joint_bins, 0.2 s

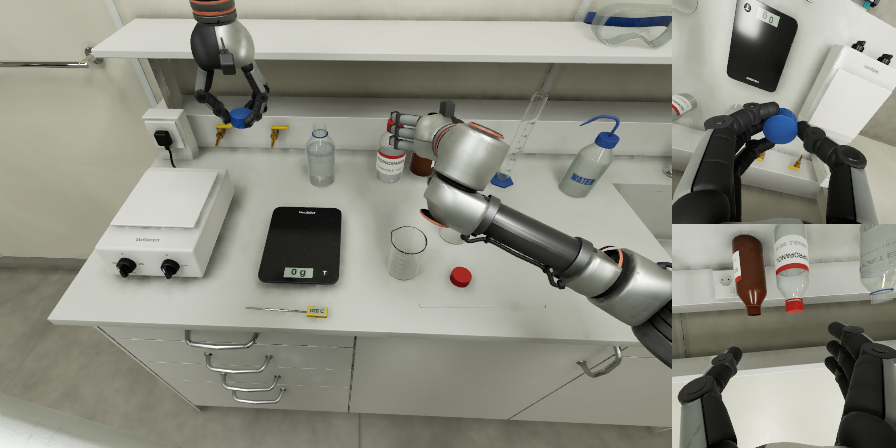R joints 62 21 -73 103 5 -67 -23, 741 -27 237, 89 24 -37, -26 97 1, 100, tips 0 -59 145, 23 58 147, 0 58 147, -23 57 147. L joints 123 41 -123 75 -64 87 143, 612 301 298, 0 1 -100, -45 89 1, 32, tips 0 21 144, 23 -14 144, 0 -28 147, -23 -16 145. Torso joints 766. Base. Camera 130 11 594, 65 16 -74, 23 -97 -1

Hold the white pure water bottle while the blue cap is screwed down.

126 135 131 129 130 135 128 202 128 128 128 128 128 128 128 128 128 128 128 128 127 119 129 124 130 129 132 35 128 128 128 128 128 128 128 128 128 128 128 128 128 124 158 144
